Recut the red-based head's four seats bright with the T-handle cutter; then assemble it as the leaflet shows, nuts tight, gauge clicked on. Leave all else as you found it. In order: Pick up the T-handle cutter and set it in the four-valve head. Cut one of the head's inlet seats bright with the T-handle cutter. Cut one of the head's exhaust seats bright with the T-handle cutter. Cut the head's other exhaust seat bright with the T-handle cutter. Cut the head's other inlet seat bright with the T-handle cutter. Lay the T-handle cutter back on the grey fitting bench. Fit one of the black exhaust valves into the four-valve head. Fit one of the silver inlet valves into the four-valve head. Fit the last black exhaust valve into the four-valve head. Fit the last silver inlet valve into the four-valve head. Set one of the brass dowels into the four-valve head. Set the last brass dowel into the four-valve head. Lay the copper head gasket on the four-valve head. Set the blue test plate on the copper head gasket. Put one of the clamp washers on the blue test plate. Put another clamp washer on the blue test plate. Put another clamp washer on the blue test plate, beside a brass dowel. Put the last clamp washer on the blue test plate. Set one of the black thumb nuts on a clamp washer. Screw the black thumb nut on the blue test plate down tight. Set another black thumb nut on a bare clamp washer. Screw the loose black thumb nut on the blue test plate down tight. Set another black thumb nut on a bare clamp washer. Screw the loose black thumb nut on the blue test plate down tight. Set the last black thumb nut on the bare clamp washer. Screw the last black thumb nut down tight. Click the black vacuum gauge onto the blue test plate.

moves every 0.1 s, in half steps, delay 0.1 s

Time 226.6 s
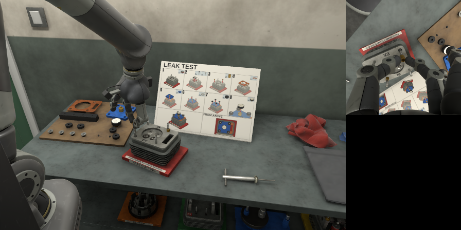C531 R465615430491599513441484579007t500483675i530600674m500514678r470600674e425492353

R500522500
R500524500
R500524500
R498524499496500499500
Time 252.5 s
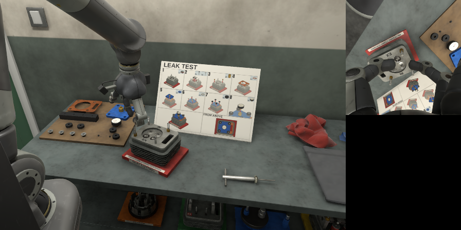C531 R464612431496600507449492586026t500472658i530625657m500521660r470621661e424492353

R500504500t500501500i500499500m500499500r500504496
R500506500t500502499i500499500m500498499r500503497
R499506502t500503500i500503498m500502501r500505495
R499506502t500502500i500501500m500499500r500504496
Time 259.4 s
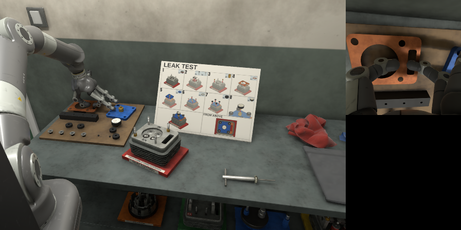C531 R398650521510598516598493484013t500480658i530621660m500517660r470625657e388544419

Rt500501498i500501499m500495497r500496504
R502494501i500499501r500493506
R500482500i500498501m500495498r500493506
R507464494t500502499i500498501m500495498
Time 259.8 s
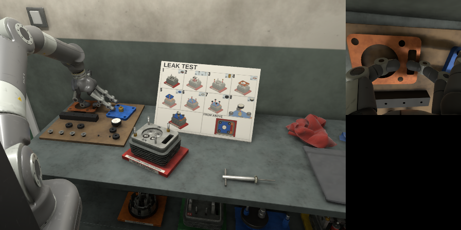C531 R398650521510598516598493484012t500481657i530620661m500516659r470622659e388543419

R517446483t500503499i500498502r500495504
R536438463499502502500t500504498i500492506m500496499r500493505
R558442441497506501500r500493505
R575450426497508501500t500504498i500495503r500496503
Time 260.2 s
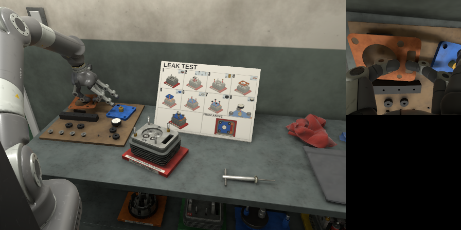C531 R404638515509598516598493483010t500481658i530614666m500514659r470613666e391531411

R580456420497508501500r500498501
R583458417497508501500i500499500m500497499
R583460417496510500500i500501500r500501499
R580460418495510502500
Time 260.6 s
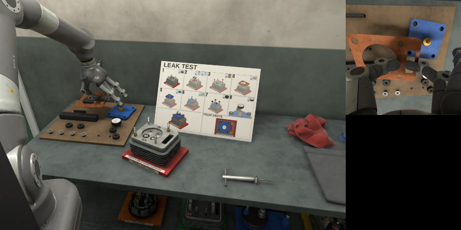C531 R422629497509598515597494477010t500481658i530610668m500514659r470610668e398515399

R582460419495510502500
R585460418495512502500i500501499
R583462417497512503500i500503497
R582462419497512503500
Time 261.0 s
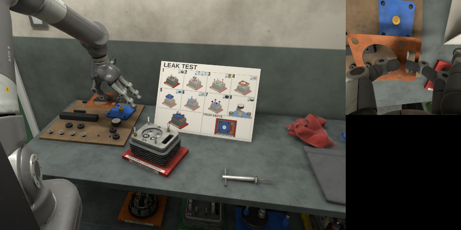C531 R437621481509599512595495470010t500481658i530612667m500514659r470611667e404507390

R582460419496512500500i500499500
R583460417496512500500
R583460417495512502500
R585460418497512503500
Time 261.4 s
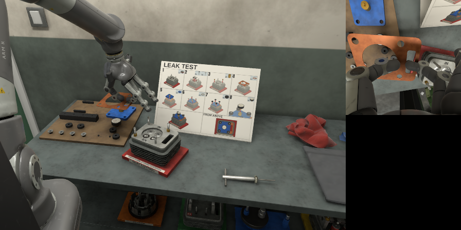C531 R457612461508599509592496461010t500481658i530612666m500514659r470612667e413498374

R584462419497510503500
R582464419497510503500
R583466417496510500500
R580484420496508500500
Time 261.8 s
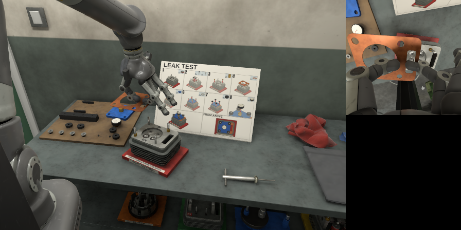C531 R475604443506600507589498454010t500481658i530612666m500514659r470612667e419494364

R571512429497508501500
R556542447497506501500
R534564468497504501500
R514564486
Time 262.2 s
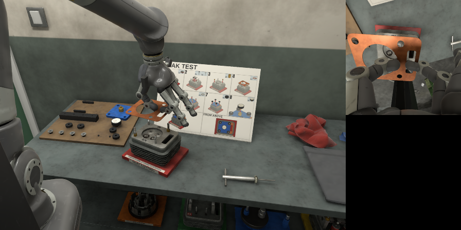C531 R489609429506600505586498450010t500481658i530612666m500514659r470612667e422495366

R503546497500502500500
R501524498
hold
hold
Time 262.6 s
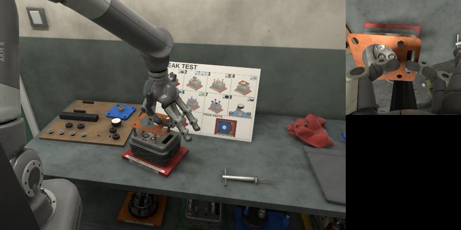C531 R490618428505600505586498449010t500481658i530612666m500514659r470612667e423496370

hold
hold
R500508500496500509500
R503518499493498517500
R504524500
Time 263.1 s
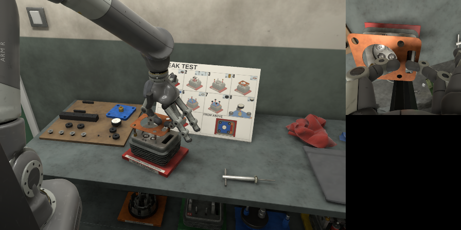C531 R490619428501600503586500449010t500481658i530612666m500514659r470612667e425498374

R501524498499500504500
R496526499
R500528500
R502524501
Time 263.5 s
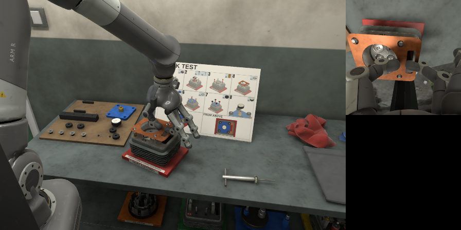C531 R490625428498600501586503449010t500481658i530612666m500514659r470612667e426500379

R501514498
R501508498t500504497m500497500
R503506499
R502502501
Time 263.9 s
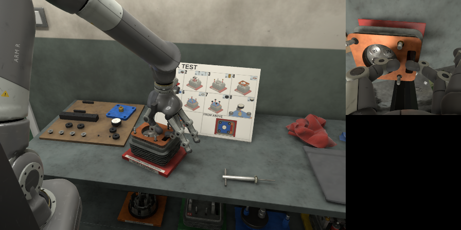C531 R491628427498600502586503449010t500481658i530612666m500514660r470612667e427501380

R500500504
R499500504
R497502503
R495502502
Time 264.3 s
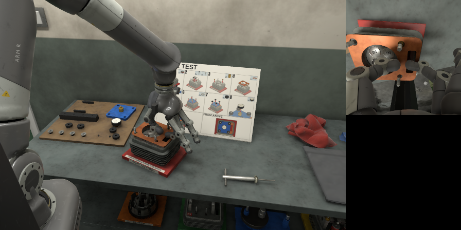C531 R491628428498600502586503449009t500482657i530612666m500514660r470612667e427501380

R494502500
R497500497
R500500496
R502500494
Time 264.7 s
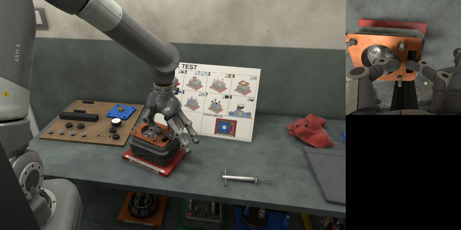C531 R490629428498600502586503449009t500482657i530612666m500514660r470612667e427501380

R504500495
R505500498
R504500500
R502502501500496500500
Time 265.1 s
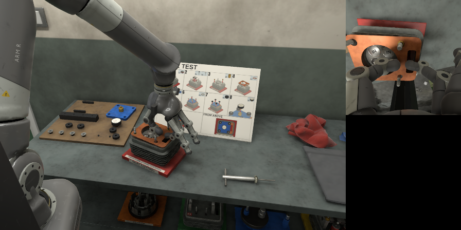C531 R491629427498600502586503449009t500482657i530612666m500514660r470612667e427501380

R500502500500494500500
R499500502499498502500
R497500501500506500500
R497500501502510501500
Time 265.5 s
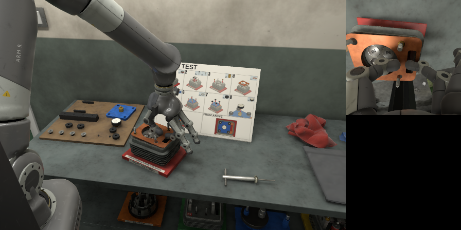C531 R491629428498600501587503451009t500482657i530612666m500514660r470612667e427502381

R496500500502508501500
R500500500500500500500
R502502501500494500500t500504498m500496498
hold
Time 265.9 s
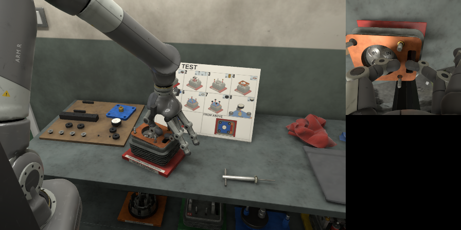C531 R491630428498600502585503448009t500482657i530612666m500514660r470612667e427502381

hold
hold
Rt500502499m500498499
Rt500500499m500499500
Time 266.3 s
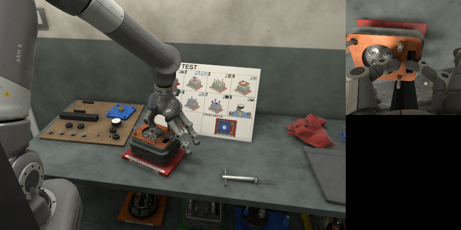C531 R491630428498600502586503449009t500482658i530612666m500514660r470612667e427502381

Rt500498500m500502500
Rt500497500m500503500
Rt500496500m500505500
Rt500494500i500504498m500509500r500504497
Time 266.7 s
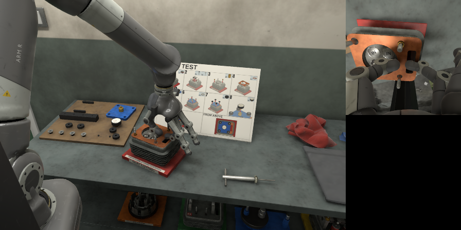C531 R491630428498600502586503449012t500480658i530612666m500515660r470612667e427502381

Rt500496500i500508494m500509500r500508494
Ri500509493m500510500r500510493
Ri500508494m500503500r500508493
Rm500499500r500505495
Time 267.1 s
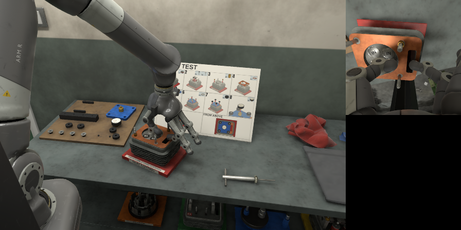C531 R491630428498600502586503449025t500476658i530620661m500524660r470620661e427502381

Ri500503497r500503497
Rr500503498
Ri500501499
hold
